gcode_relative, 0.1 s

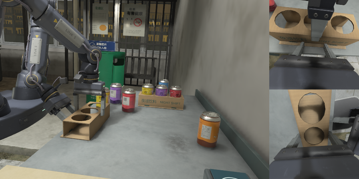R 439 -75 882, 0 0 -100, -100 8 0, 96. L 376 -70 835, 73 -6 -68, -8 -100 0, 69. Base. Camera 654 -803 1142, -5 98 -21, 100 7 6

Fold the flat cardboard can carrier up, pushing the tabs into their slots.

T1 G91 G1 X1.5 Y-0.3 Z5.5 A0.1 B-1.0 C0.0 S106.1
T2 G91 G1 X-5.0 Y1.6 Z4.8 A-0.1 B1.2 C0.0 S106.2
